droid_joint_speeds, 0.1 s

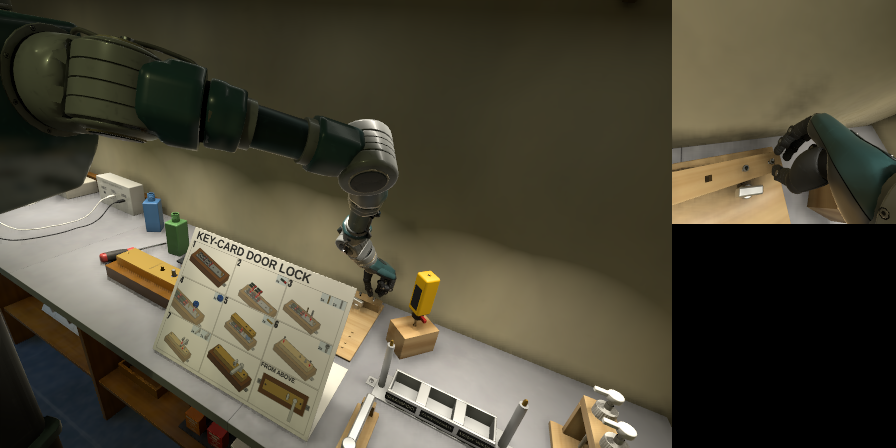R joints 70 62 -124 72 -144 40 -63, 486 -538 68, 0 -1 -100, 53 -85 1, 12, tips 15 33 124, 24 60 125, 6 60 125, -10 40 66, -21 39 59. Torso joints 905. Base. Camera -308 -490 637, 90 10 -42, 17 -98 11

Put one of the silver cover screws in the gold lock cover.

[-0.06, -0.07, 0.01, -0.10, 0.01, -0.05, 0.03, 0.88, 0.000, 0.000, 0.000, 0.000, 0.000, 0.000, 0.000, 0.000, 0.000, 0.000, 0.000, 0.000, 0.000, 0.000, 0.000, 0.000, 0.000, 0.000, 0.00]
